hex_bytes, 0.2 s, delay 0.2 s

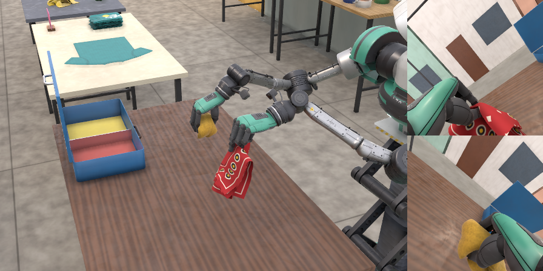R -18 779 1389, -15 99 -4, -93 -15 -34, 15, tips 14 27 125, 21 58 126, 4 56 125, -13 51 122, -27 52 110. L 69 695 1138, -47 87 -16, 81 50 30, 0, tips 15 -36 125, 17 -50 125, 7 -45 63, -10 -43 56, -22 -42 51. Base. Camera 960, -1 50 87, 100 2 0

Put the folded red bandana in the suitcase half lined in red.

800800800800800800FDB800800800800800800800800800800800800800800800800800800800800800FF380080080080080080080080080080080080080080080081E7B9800
